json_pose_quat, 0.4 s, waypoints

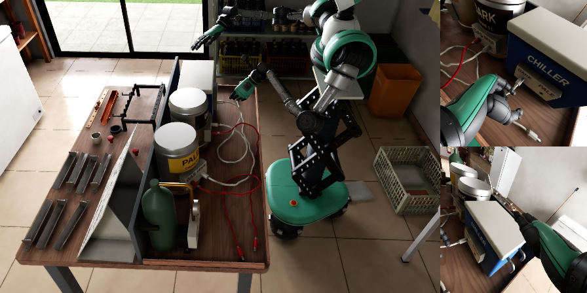R 584 -130 261, 4 33 -94, 82 53 22, 29, tips 55 104 74, 26 143 97, 4 153 102, -18 145 97, -40 122 85. L 469 21 118, 38 -57 -73, -54 -78 33, 21, tips 15 -22 124, 15 -72 125, 6 -43 74, -10 -41 66, -21 -39 60. Base. Camera 477 1454 1080, 3 -73 -68, -100 -4 0
{"right": {"position": [0.584, -0.130, 0.261], "rotation": [0.058, -0.456, -0.874, -0.158], "gripper": 0.029, "thumb": [0.055, 0.104, 0.074], "index": [0.026, 0.143, 0.097], "middle": [0.004, 0.153, 0.102], "ring": [-0.018, 0.145, 0.097], "little": [-0.040, 0.122, 0.085]}, "left": {"position": [0.469, 0.021, 0.118], "rotation": [0.247, 0.903, -0.222, 0.273], "gripper": 0.021, "thumb": [0.015, -0.022, 0.124], "index": [0.015, -0.072, 0.125], "middle": [0.006, -0.043, 0.074], "ring": [-0.010, -0.041, 0.066], "little": [-0.021, -0.039, 0.060]}, "base": [0.000, 0.000, 0.000]}

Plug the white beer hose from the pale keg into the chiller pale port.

{"right": {"position": [0.574, -0.167, 0.260], "rotation": [0.102, -0.557, -0.797, -0.211], "thumb": [0.055, 0.104, 0.075], "little": [-0.040, 0.122, 0.086]}, "left": {"position": [0.446, -0.005, 0.101], "rotation": [0.258, 0.814, -0.432, 0.290]}}
